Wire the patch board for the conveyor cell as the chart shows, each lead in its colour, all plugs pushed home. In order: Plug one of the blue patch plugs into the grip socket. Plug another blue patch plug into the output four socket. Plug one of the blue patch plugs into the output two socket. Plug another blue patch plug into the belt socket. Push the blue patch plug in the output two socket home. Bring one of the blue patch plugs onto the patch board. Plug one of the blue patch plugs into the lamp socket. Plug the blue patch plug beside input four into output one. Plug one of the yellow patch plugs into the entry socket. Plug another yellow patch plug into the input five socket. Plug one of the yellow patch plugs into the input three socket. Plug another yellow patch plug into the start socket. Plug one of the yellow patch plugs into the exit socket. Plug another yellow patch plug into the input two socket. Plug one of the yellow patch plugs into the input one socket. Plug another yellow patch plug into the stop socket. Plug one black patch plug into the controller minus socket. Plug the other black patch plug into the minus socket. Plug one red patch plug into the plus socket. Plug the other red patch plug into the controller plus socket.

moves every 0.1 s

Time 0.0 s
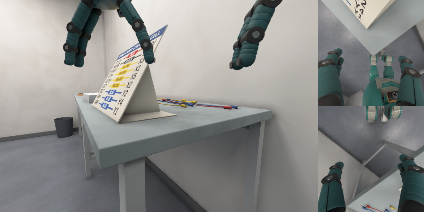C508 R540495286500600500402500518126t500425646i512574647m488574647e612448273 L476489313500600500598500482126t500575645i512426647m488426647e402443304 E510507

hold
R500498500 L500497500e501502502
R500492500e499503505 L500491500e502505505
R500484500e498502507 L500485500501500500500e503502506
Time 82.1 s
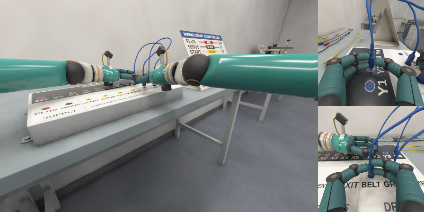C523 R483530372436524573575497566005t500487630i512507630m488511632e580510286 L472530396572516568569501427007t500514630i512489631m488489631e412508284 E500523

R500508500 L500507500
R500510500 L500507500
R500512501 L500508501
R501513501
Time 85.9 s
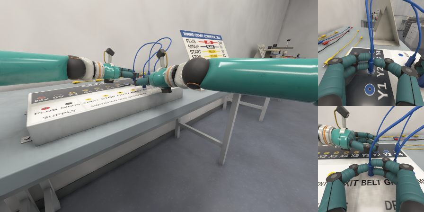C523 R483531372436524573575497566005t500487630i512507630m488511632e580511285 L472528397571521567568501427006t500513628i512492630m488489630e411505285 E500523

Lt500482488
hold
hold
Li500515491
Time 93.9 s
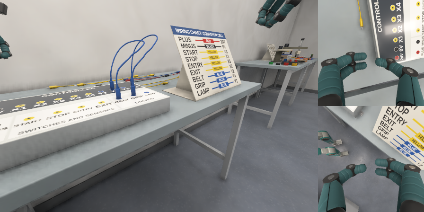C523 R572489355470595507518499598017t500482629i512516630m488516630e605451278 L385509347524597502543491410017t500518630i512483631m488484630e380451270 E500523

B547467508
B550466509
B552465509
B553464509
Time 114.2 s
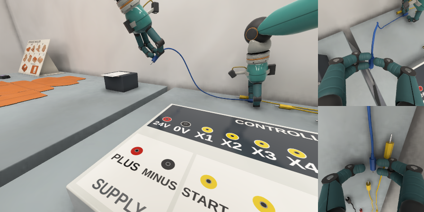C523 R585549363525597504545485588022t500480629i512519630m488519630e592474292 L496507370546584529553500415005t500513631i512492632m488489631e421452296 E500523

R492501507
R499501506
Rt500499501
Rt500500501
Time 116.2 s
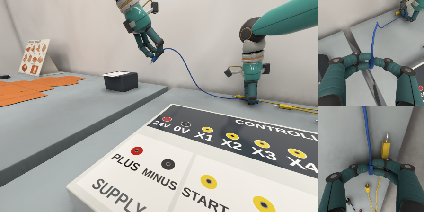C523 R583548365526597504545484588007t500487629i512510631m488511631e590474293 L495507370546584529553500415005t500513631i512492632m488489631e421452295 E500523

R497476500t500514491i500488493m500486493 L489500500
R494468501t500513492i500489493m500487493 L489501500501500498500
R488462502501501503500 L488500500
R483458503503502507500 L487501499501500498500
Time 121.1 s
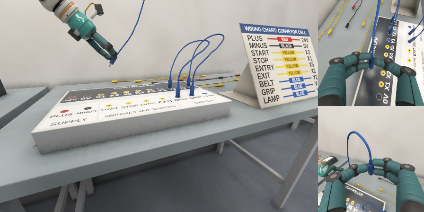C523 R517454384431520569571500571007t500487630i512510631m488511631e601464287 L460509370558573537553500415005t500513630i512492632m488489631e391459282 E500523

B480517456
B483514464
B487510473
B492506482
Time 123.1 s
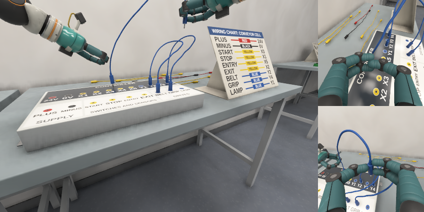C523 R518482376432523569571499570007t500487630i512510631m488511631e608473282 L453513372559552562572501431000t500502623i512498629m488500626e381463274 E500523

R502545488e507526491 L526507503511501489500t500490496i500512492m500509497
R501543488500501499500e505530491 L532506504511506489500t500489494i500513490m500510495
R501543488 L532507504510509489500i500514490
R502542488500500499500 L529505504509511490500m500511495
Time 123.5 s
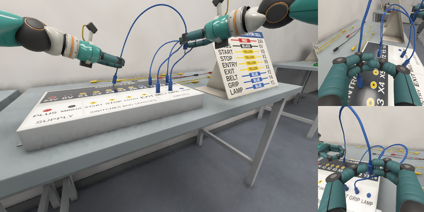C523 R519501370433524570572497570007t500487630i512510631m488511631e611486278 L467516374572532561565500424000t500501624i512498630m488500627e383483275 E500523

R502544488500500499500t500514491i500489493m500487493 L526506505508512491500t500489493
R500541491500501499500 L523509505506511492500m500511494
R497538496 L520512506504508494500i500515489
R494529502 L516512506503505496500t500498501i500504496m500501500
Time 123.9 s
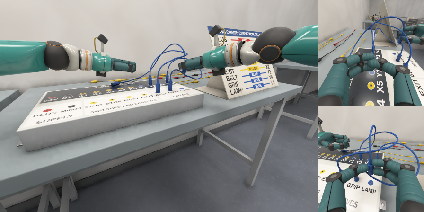C523 R519519367433525570572497569007t500487630i512510631m488511631e610500273 L477519376584519552552500415000t500501625i512498631m488501627e395504277 E500523

R493521506 L512511505t500501502i500502497m500498501
R495512505 L506507503t500503502i500501498m500497502
L502503501i500501498m500498501
Lt500504502i500500498m500497501
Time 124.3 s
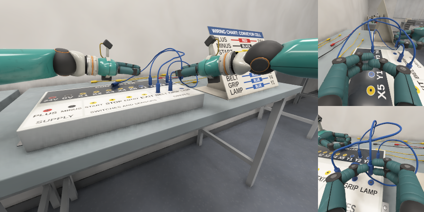C523 R517523369433525570572496569007t500487630i512510631m488511631e607504274 L480522377584518551552501414000t500503626i512498631m488499628e400508278 E500523

R500500500499500499500 Lt500504503i500499499m500497502
Lm500497502
R500500500500500500500 Lm500497502
Lt500504502
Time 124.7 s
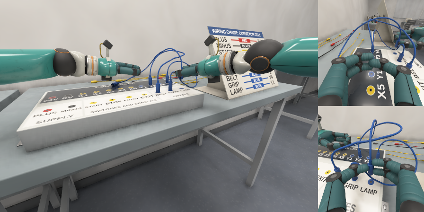C523 R517523369434526570572496569007t500487630i512510631m488511631e607503274 L480522377584518551552501414000t500504626i512497631m488498629e400508278 E500523

hold
Lm500497501
hold
L500499500
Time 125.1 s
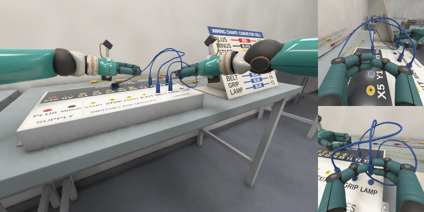C523 R517523369434526570572496569007t500487630i512510631m488511631e607503274 L480522377584518551552501414000t500507627i512496630m488495630e400508278 E500523

R501500499 L495490497t500503501i500498500m500498500e491492499
R502499497 L487479492t500509502i500492501m500492501e480484495
R503499496 L478470488t500514502i500486501m500486501
R503500496 L473468484t500513501i500486500m500487500
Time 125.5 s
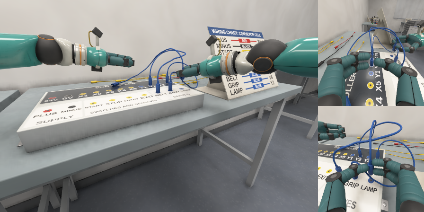C523 R518523368434526570572496569007t500487630i512510631m488511631e608503273 L473512373584518551552501415013t500517629i512488631m488486631e393503276 E500523

R503500496 L471473483499500502500t500508500m500491500
R504499496 L471480484497498504500t500503500
R505500496 L476485487494495509500
R505500495 L483488490490493514500t500499500
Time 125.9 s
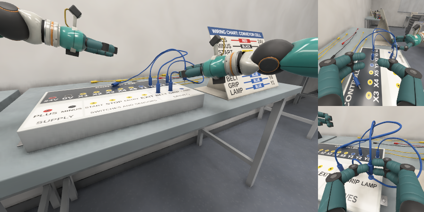C523 R520523366434526570572496569007t500487630i512510631m488511631e610503272 L461504367578530554557501418025t500522629i512481631m488480631e379489269 E500523

R505499495 L487490492487490516500
R505500495 L488492492485488517500m500501500
R505500495 L488492493485486516500e504439501
R505500494 L488493494484484515500
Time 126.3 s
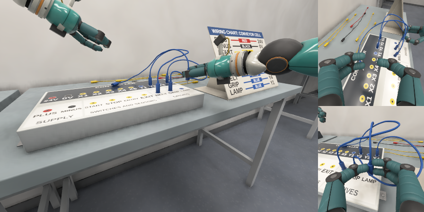C523 R522523364434526570572496569007t500487630i512510631m488511631e612503270 L455501364556559558572500430023t500521629i512480631m488480631e377460269 E500523

R505500494 L488493495484482514500
R505499495 L489493495484482513500
R505500495 L490493495483483511500
R505500495 L489493496482483511500
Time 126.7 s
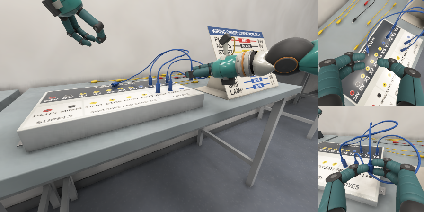C523 R524523361434526570572496569007t500487630i512510631m488511631e614503267 L449498361529581552588499452023t500521629i512480631m488481630e383449272 E500523

R505500495 L489493496481485510500
R504500496 L489493495480486509500
R504500496 L488494495479486508500
R504499496 L488494496479486507500
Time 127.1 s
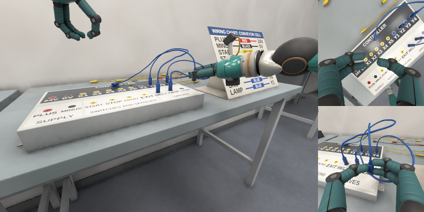C523 R526523359434526570572496569007t500487630i512510631m488511631e616503265 L443495358509595528596499473023t500521629i512480631m488481630e393444280 E500523

R503500497 L490495496482487505500
R503500497 L492496497485489504500e522495512
L494497498490493503500e517497509
R501499499 L498499499496497501500e507498504
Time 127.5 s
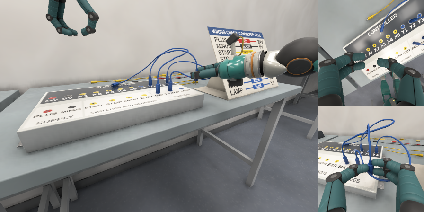C523 R527523358434526570572496569007t500487630i512510631m488511631e617502264 L440494357501599510599500487023t500521629i512480631m488481630e402442285 E500523

hold
hold
hold
hold
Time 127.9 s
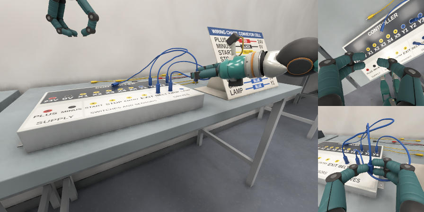C523 R527523358434526570572496569007t500487630i512510631m488511631e617502264 L440494357501599510599500487023t500521629i512480631m488481630e402442285 E500523

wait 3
R499500499 B502501498
R498500497500499500500 B503502496
R497501497 B504504495
R497500496500498500500 B506505493
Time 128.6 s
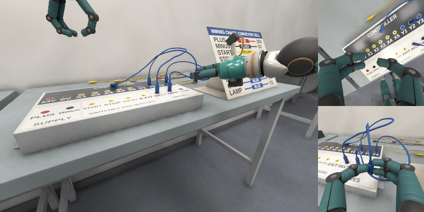C523 R526523357433526570571496570007t500487630i512510631m488511631e617502263 L440494357501599510599500487023t500521629i512480631m488481630e402442285 E500523

R495500495500498500500 B507506491
R495500495500498500500 L500500501 B508507490
R494501493500497500500 B509507489
R494500493500497500500 B511508488
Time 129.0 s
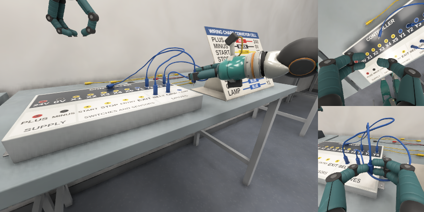C523 R524523354430526567569496573007t500487630i512510631m488511631e618501264 L440494357501599510599500487023t500521629i512480631m488481630e403442285 E500523

R494500492500497500500 B511509487
R493500492500497500500 B511509486
R493499491500497500500 B512509485
R494499491500497500500 B513510485
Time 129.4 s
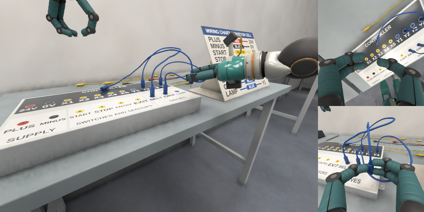C523 R521523351428526564565496576007t500487630i512510631m488511631e618500264 L440494357501599510599500487023t500521629i512480631m488481630e403442285 E500523

R494501491500497500500 B512510485
R493501491500497500500 B512510485
R494500490500497500500 B512510485
R495499491500497500500 B511509486
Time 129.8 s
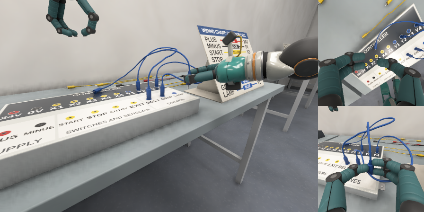C523 R519523346425526561562496578007t500487630i512510631m488511631e619499263 L440494357501599510599500487023t500521629i512480631m488481630e403442285 E500523

R495500492500497500500 B510508487
R496500492500497500500 B510508488
R496500493500497500500 B509507489
R496500494 B508506491
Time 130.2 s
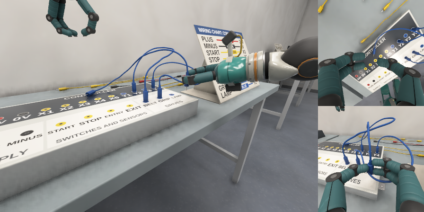C523 R517523343422526557558496581007t500487630i512510631m488511631e620497264 L440494357501599510599500487023t500521629i512480631m488481630e403442285 E500523

R497499495500498500500 B506505492
R498500496 B505504494
R499499497 B504503495
R499501498
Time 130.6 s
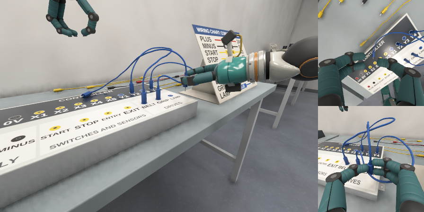C523 R515523341421526556557496582007t500487630i512510631m488511631e620497264 L440494357501599510599500487023t500521629i512480631m488481630e403442285 E500523

hold
hold
R500499499
hold
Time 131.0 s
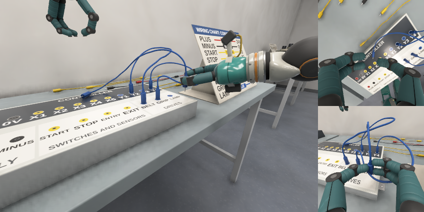C523 R515523341421526556557496582007t500487630i512510631m488511631e620497264 L440494357501599510599500487023t500521629i512480631m488481630e402442285 E500523

hold
hold
L500502500
L501511498497500500500
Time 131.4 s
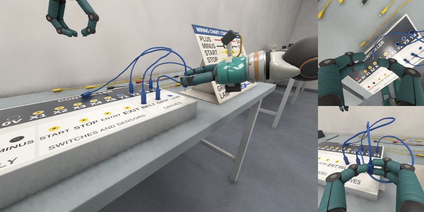C523 R515523341421526556557496582007t500487630i512510631m488511631e620497264 L440494357501599510599500487023t500521629i512480631m488481630e402442285 E500523

L502522497494501501500
L503531496493501501500
L503536496492501501500
L503538495491501502500
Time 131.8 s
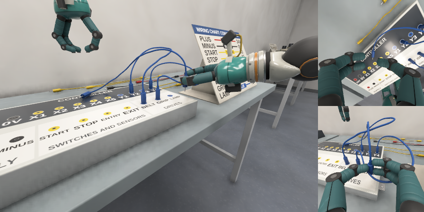C523 R515523341421526556557496582007t500487630i512510631m488511631e620497264 L441507355500600500599500486023t500521629i512480631m488481630e405449289 E500523

L504539495490501502500
L504539495490501501500e516520510
L503538495491502501500
L503532496493502502500
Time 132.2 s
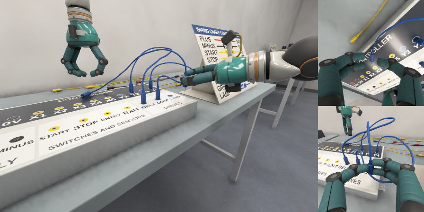C523 R515523341421526556557496582007t500487630i512510631m488511631e620497263 L442524352498599485599500484023t500521629i512480631m488481630e412458293 E500523

L503526496494501501500
L501514498
L500504499499500500500
L500500500
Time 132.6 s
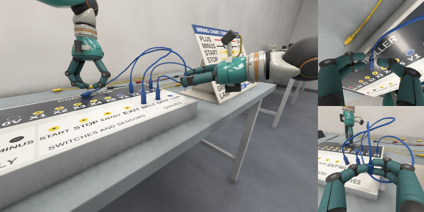C523 R515523341421526556557496582007t500487630i512510631m488511631e620497263 L443531351497598480599500483023t500521629i512480631m488481630e415463295 E500523

hold
L500501499
L499504495500499500500
L498507490500498500500
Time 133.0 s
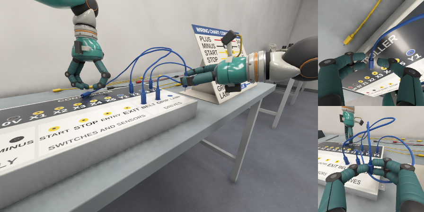C523 R515523341421526556557496582007t500487630i512510631m488511631e620497263 L443532350497598479599500483023t500521629i512480631m488481630e414463295 E500523

L498509489
L499508490500499500500
L500505494
hold
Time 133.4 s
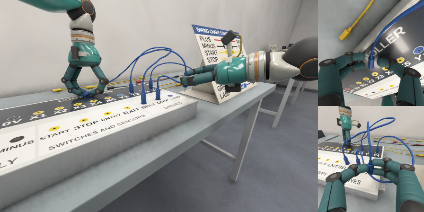C523 R515523341421526556557496582007t500487630i512510631m488511631e620497264 L442535346497598480599500485023t500521629i512481630m488481630e410463293 E500523

hold
L500500502t500496500i500504500m500504500
L500499504t500495500m500505500
Li500504500m500505500
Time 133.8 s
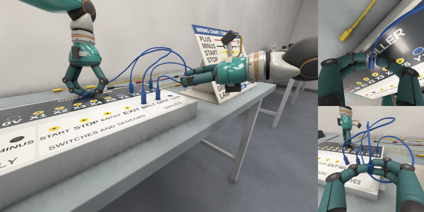C523 R515523341421526556557496582007t500487630i512510631m488511631e620497263 L442535347497598479599500485016t500517629i512484630m488484631e411464294 E500523

Lt500497500i500504500m500505500
Lt500497500i500504500m500505500
Li500504500m500505500
Lt500497500i500504500m500505500
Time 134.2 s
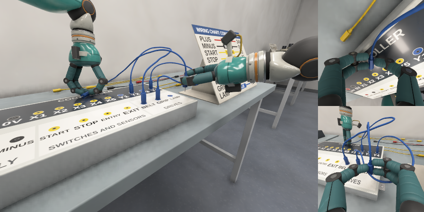C523 R515523341421526556557496582007t500487630i512510631m488511631e620497263 L442535347497598479599500485009t500515629i512488630m488489631e411464294 E500523

Lt500501500i500504501m500499500
Li500504500m500499499
Li500505500m500499499
Lt500495498i500502498m500504498
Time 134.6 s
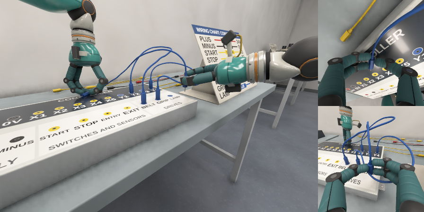C523 R515523341421526556557496582007t500487630i512510631m488511631e620497263 L442535347497598479599500485008t500516629i512492630m488488630e411464294 E500523

L500499500t500488493i500506495m500510495
L501493500t500482489i500511492m500515492
L502484500t500481487i500513491m500517490
L503475500i500513492e501485499
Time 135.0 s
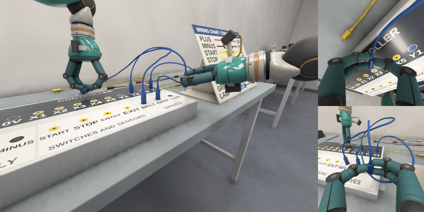C523 R515523341421526556557496582007t500487630i512510631m488511631e620497263 L443530347497598479599500485006t500513629i512492630m488488631e411462293 E500523

R500499500 L504469500500501500500i500514492m500518490e503481499
R500492500 L501466503500504500500
R500484500 L495468507500509500500t500481486i500514491
R500478500 L483477512500515500500
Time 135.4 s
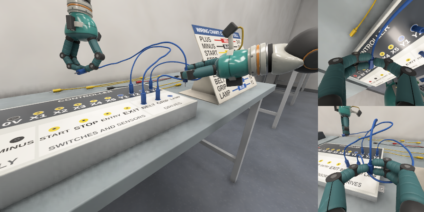C523 R515518341421526556557496582007t500487630i512510631m488511631e620495264 L442516349495598480597500475006t500513630i512493630m488489631e413455293 E500523

R500475500 L475486516502520499500
R500473500 L478492515506520497500
R500473499 L488495512510517495500
R500472499 L503496508514515493500
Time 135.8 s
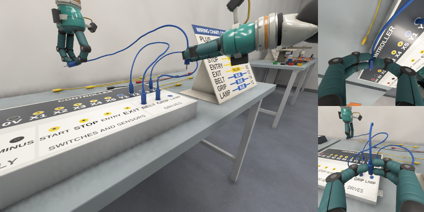C523 R515506341421526556557496582007t500487630i512510631m488511631e622488265 L435513356496600493586499449005t500513630i512493630m488489631e409454291 E500523

R500472500 L515497506516514490500
R500473500 L520496505516514488500t500480486i500515491m500519489e474496486
R500474500e502479502 L522497505516514487500e476499486
R500476500 L524496505516512485500e477504487
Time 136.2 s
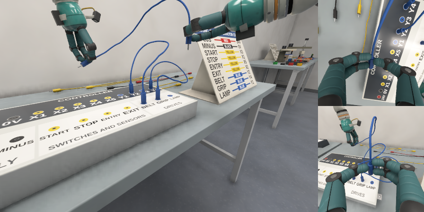C523 R515494341421526556557496582007t500487630i512510631m488511631e623480266 L444511359515597516573500431005t500513630i512493631m488489632e398452285 E500523

R500481500 L525496506516510483500
R500491500 L527499506517506482500
L529497507518503480500
R500500500 L527497506516501481500
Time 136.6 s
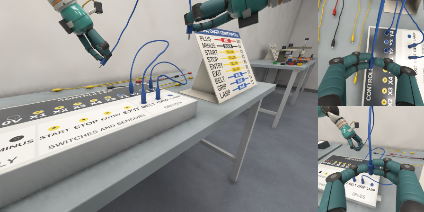C523 R515490341421526556557496582007t500487630i512510631m488511631e623476266 L457510362542582538567500425005t500513631i512493631m488489632e389457280 E500523

L521498505513500485500
L512499502508500491500
hold
hold
